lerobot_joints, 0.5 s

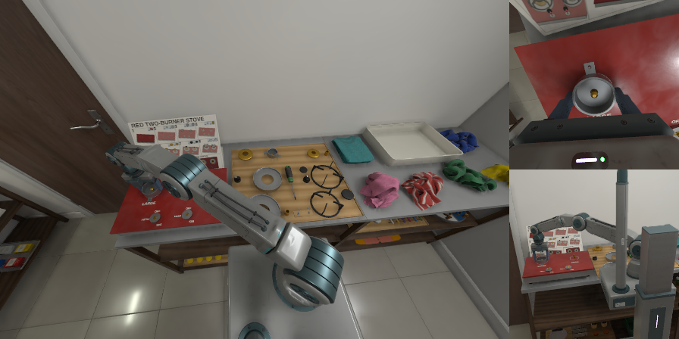R joints -53 69 5 41 -4 70 60, 467 582 97, 0 0 -100, -7 -100 0, 75. Torso joints 552. Base. Camera 0 144 758, 63 -6 -78, -9 -100 0
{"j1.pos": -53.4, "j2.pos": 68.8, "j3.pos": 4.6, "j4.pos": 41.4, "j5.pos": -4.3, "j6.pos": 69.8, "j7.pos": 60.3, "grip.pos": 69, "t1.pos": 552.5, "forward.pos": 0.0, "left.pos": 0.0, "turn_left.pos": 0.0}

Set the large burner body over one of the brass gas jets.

{"j1.pos": -53.5, "j2.pos": 69.1, "j3.pos": 4.5, "j4.pos": 40.8, "j5.pos": -4.4, "j6.pos": 70.3, "j7.pos": 60.4, "grip.pos": 82, "t1.pos": 552.5, "forward.pos": 0.0, "left.pos": 0.0, "turn_left.pos": 0.0}
